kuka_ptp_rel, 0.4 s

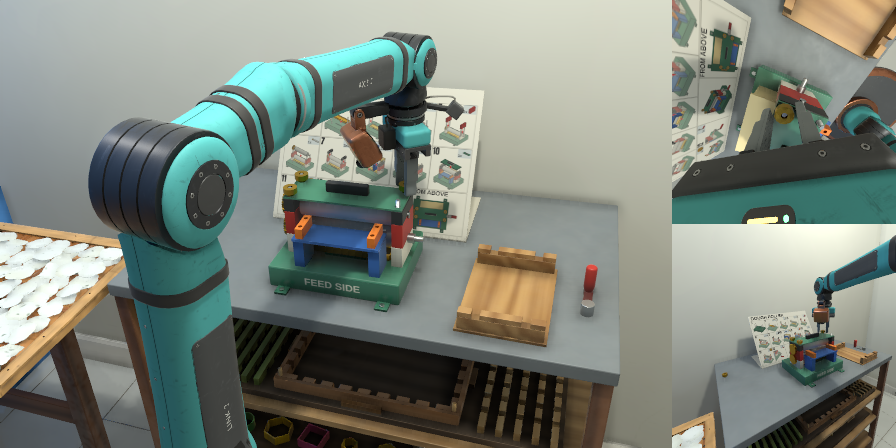R joints 32 -3 101 0 82 -137, 540 -298 179, 0 0 -100, -97 -26 0, 32. Base. Camera -545 -185 737, 86 1 -50, -2 -100 -5

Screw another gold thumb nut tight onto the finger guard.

PTP_REL {A1 0.07, A2 0.05, A3 -0.07, A4 0.13, A5 0.02, A6 -1.06}
GRIP(13.2)
